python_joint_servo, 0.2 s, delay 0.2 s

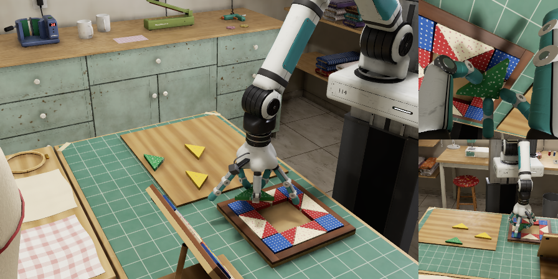R joints 3 38 107 -1 35 133, 572 -27 70, 0 -1 -100, -71 -70 1, 38, tips 0 -27 133, 106 -35 135, 16 22 133, -16 22 132, -100 -32 139. Torso joints 767. Base. Camera 1314 585 727, -61 -64 -47, -73 69 1
arm.servo_j([0.049, 0.656, 1.872, -0.016, 0.610, 2.327])
arm.gripper.move(0.038)
arm.move_thumb(0.000, -0.027, 0.133)
arm.move_index(0.106, -0.035, 0.135)
arm.move_middle(0.016, 0.022, 0.133)
arm.move_ring(-0.016, 0.022, 0.132)
arm.move_little(-0.100, -0.032, 0.139)
torso.move(0.767)
base.move(0.000, 0.000, 0.000)

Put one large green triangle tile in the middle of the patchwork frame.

arm.servo_j([-0.135, 0.658, 1.944, -0.002, 0.542, 2.015])
arm.gripper.move(0.023)
arm.move_thumb(0.000, -0.025, 0.131)
arm.move_index(0.106, -0.034, 0.135)
arm.move_middle(0.015, 0.020, 0.131)
arm.move_ring(-0.015, 0.020, 0.132)
